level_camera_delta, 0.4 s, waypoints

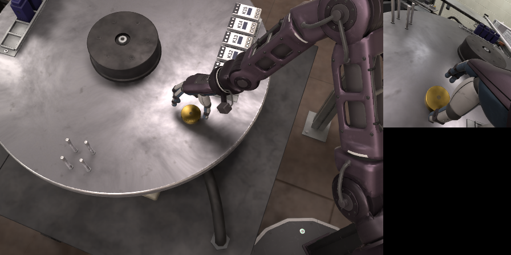R -2 857 431, -13 97 -20, -88 -2 47, 67, tips 13 0 105, 20 81 105, 5 78 105, -8 34 56, -18 32 50. Camera 892, 0 91 41, 100 0 0

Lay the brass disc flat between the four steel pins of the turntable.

R500508498500500500492t500507501i500494501m500496500r500500499l500500499
